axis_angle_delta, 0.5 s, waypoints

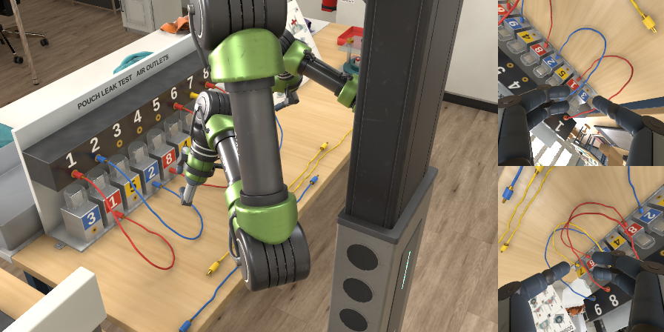R 320 -268 240, 44 -2 -90, 59 76 27, 28, tips 0 -23 130, 12 22 130, -12 22 130. L 318 117 241, 60 -18 -78, -43 75 -50, 29, tips 0 24 130, 12 -22 131, -12 -22 130. Base. Camera -337 838 971, 45 -68 -58, -85 -53 -2

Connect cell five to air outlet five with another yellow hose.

right position: -3.5 -12.4 -9.3; rotation: 0.00 0.17 -0.99 31.4; thumb: 0.0 0.0 0.0; index: 0.0 0.1 0.0; middle: 0.0 0.0 0.0
left position: -4.0 0.0 -9.4; rotation: -0.18 0.26 0.95 33.5; gripper: 2.9; thumb: 0.0 0.0 0.0; index: 0.0 0.0 0.0; middle: 0.0 0.0 0.0
